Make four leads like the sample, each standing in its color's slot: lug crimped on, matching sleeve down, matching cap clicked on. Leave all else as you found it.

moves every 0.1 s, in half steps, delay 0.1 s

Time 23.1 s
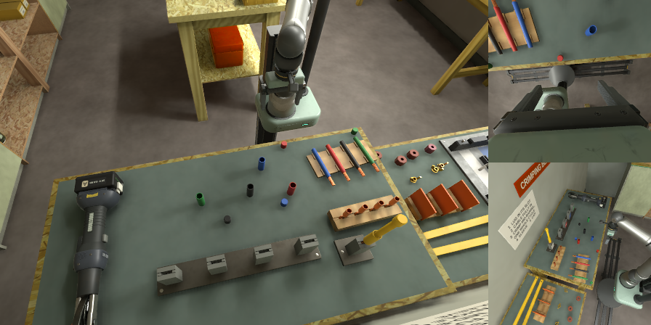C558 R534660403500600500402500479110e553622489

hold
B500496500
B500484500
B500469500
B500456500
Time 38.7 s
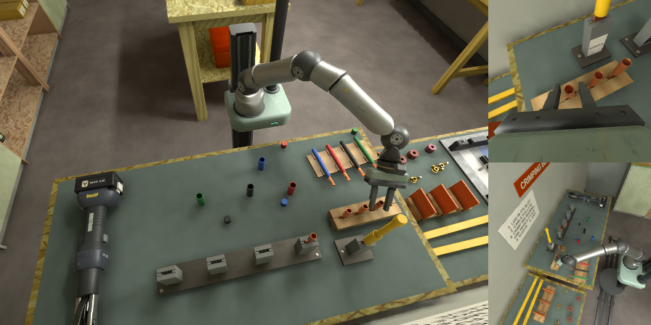C558 R613697324491571430401501513035e557640430

hold
hold
R500500500500500500465
hold
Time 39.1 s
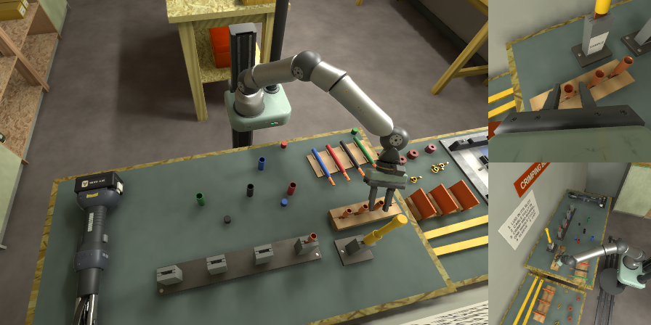C558 R613697324491571430401501513029e557640430

hold
hold
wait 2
R500476500
R500452500
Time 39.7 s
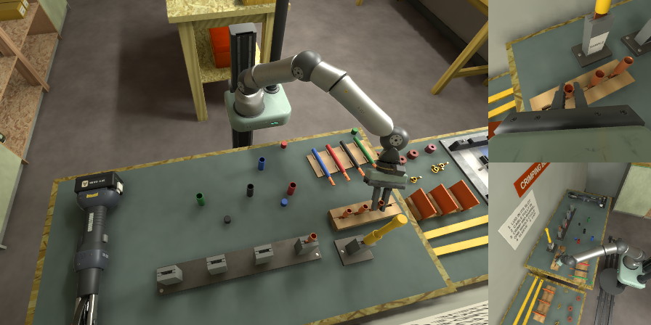C558 R613696323491571430401501513015e557640430

R497436501
R495430497
R478420490
R456420484
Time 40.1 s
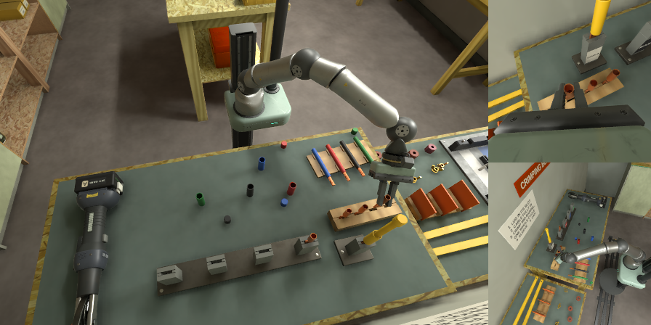C558 R612682323491571430401501513015e554638430

R431434476
R412456472500502500500
R401474472
R398484473
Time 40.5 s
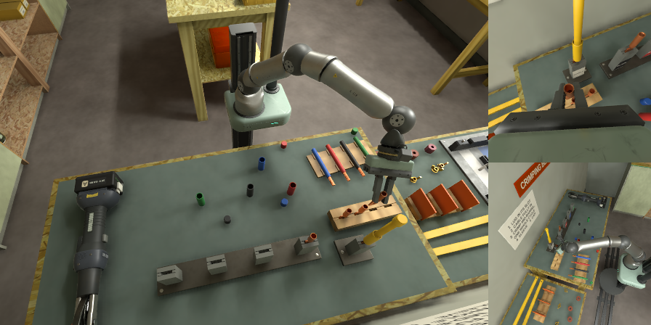C558 R592669317491571430401501514015e544632431

R397490474500502500500
R396494476
R396494476500502500500
R396492476
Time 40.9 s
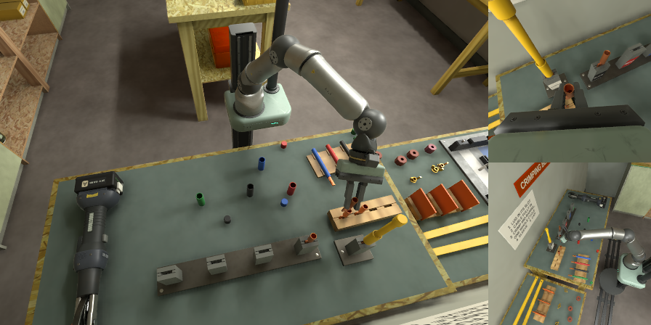C558 R572667312490571430401501515015e533627432

R398492473e449490496
R397494470500502500500
R398500464
R404504458499502502500
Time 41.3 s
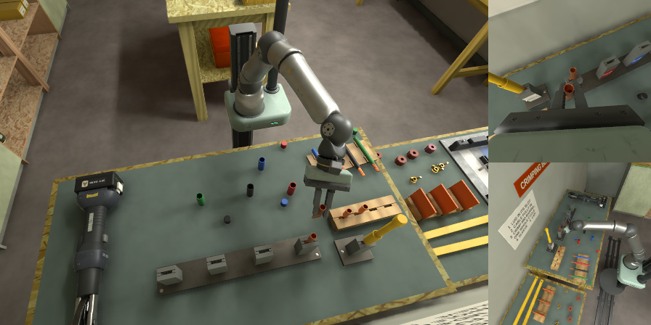C558 R546666304489571430401501516015e523626430

R408510451
R411514446500502500500
R415518443
R421518445
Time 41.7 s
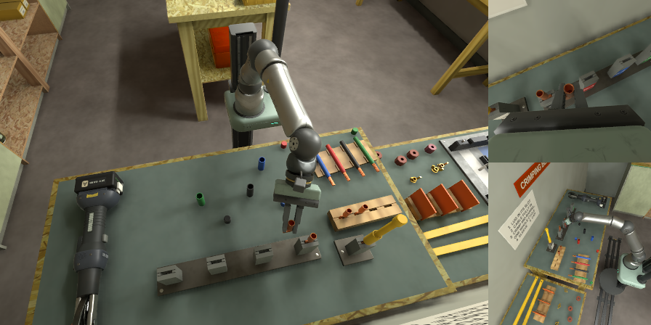C558 R526669292488571430402501517015e515631422

R442514457
R463510472499502502500
R483504485499502502500
R494502494
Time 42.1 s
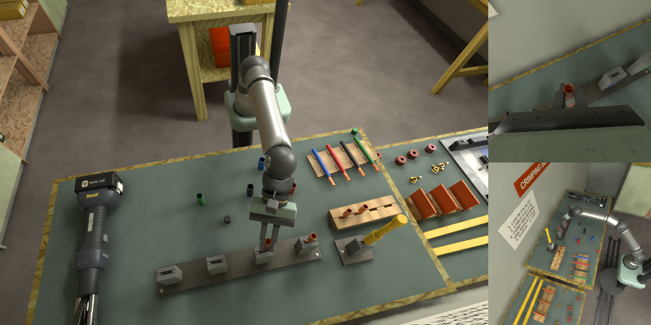C558 R517672285487570430402500518015e512637415

hold
hold
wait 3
R502500501
hold
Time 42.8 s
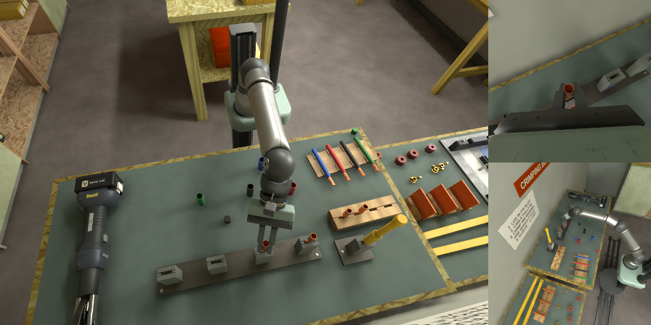C558 R517672285487570430402500518015e512637415

hold
hold
R502502501
R502506501501498498500
R500508500
